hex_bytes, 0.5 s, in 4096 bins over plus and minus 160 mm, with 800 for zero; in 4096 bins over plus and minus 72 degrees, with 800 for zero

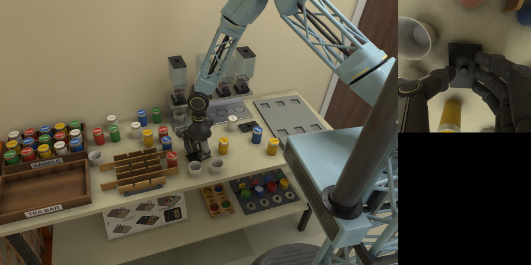R 8 924 924, 0 100 -1, -49 1 87, 28, tips 0 -27 176, 30 25 178, 0 24 178, -30 25 178. Base. Camera 962, 1 66 75, 100 -1 0

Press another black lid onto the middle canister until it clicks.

80280481D800800800D818008257FF8007D07FE8007C37FF8007C67FE800800800
